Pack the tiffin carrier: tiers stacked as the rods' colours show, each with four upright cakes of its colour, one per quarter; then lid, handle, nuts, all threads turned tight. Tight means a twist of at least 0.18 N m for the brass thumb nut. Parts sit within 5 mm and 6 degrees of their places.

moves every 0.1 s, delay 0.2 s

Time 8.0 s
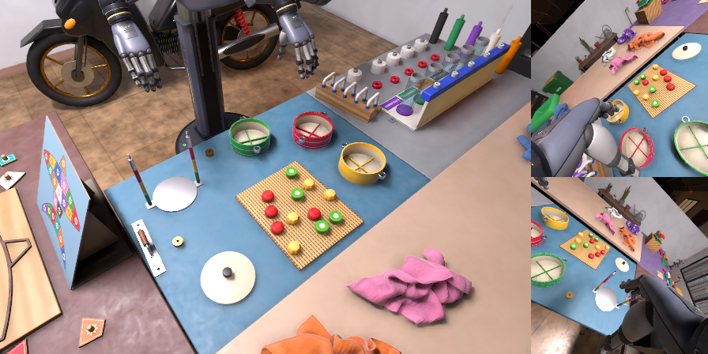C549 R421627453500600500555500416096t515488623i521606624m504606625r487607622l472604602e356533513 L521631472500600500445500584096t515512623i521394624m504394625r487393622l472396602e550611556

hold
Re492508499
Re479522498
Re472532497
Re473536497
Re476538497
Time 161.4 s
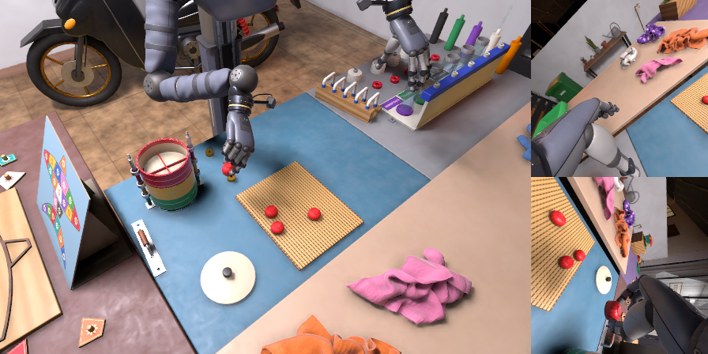C549 R475659398450582472541494409016t515525624i515568626m506544567r490541560l479540554e422646467 L586619439500600500445500583096t515512623i521394624m504394625r487393622l472396602e598600531

R451480504500515500500
R450484507500515501500
R450487510500516501500
R450492513501516501500
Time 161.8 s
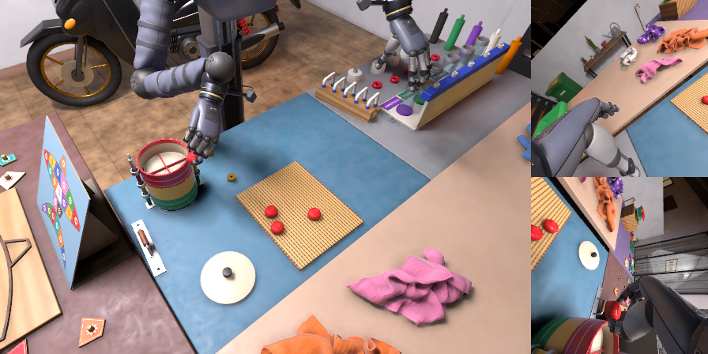C549 R454649399446582483521494402016t515525624i515568626m506544567r490541560l479540554e413644467 L586619439500600500445500583096t515512623i521394624m504394625r487393622l472396602e598599531

R450497515501515501500
R455505516500514500500
R463514516500512500500
R475523511500508501500e484501522
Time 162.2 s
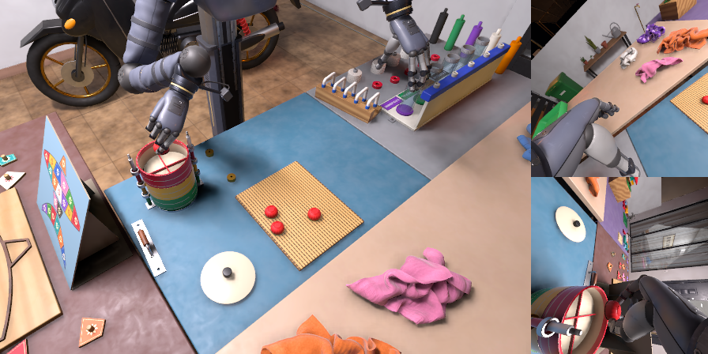C549 R432647405443582497498495400016t515525624i515568626m506544567r490541560l479540554e403642472 L586619439500600500445500583096t515512623i521394624m504394625r487393622l472396602e598599531

R486530507500505501500
R494535503
R499537501
R500530500
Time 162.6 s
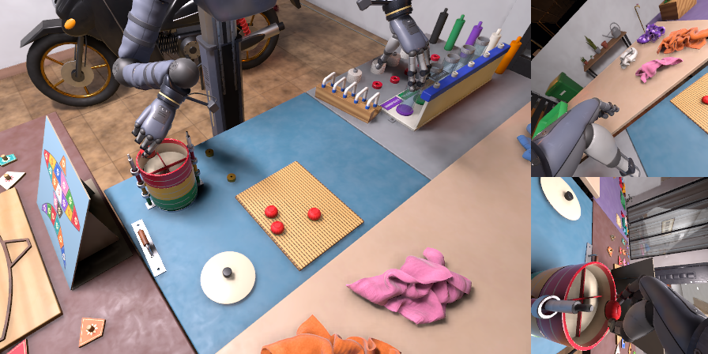C549 R423657410443582503487495401016t515525624i515568626m506544567r490541560l479540554e396643482 L586619439500600500445500583096t515512623i521394624m504394625r487393622l472396602e598600531

R500520500
R500510500
R500504500
hold
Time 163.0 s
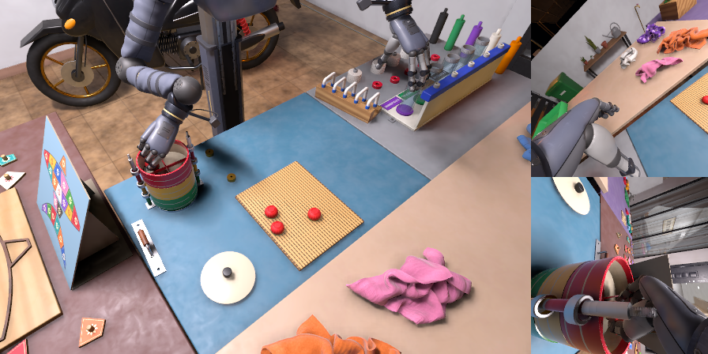C549 R423669410443582503487495401016t515525624i515568626m506544567r490541560l479540554e396645487 L586619439500600500445500583096t515512623i521394624m504394625r487393622l472396602e598599531

R500501500
hold
hold
R500500500t500504499i500495499r500501499
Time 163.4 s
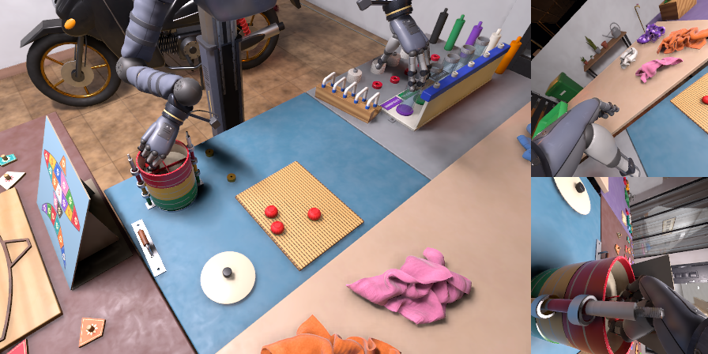C549 R423669410443582503487494401016t515525624i515568625m506544567r490541560l479540554e396645488 L586619439500600500445500583096t515512623i521394624m504394625r487393622l472396602e598599531

Rt500501500i500498500r500500499
R500499500t500499500i500501500r500499500
R500497500t500498500i500502500r500500501
R500490500t500497500i500504500
R500480500t500496500i500505500
R500471500t500491500i500510500m500500504r500500502l500500502
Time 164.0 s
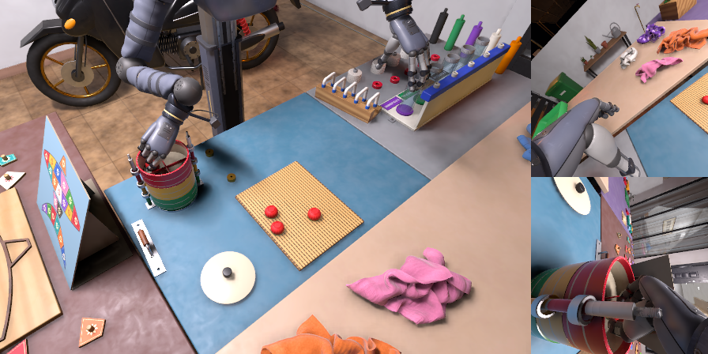C549 R423669410443582503487495401018t515523624i515569626m506544567r490541560l479540554e396645487 L586619439500600500445500583096t515512623i521394624m504394625r487393622l472396602e598600531

R502467499500500499500m500500505r500498503l500498503e500495483
R510470496500501496500m500500506r500498503e508497479
R520476491499502493500r500499503l501499503
R531484486499503489500
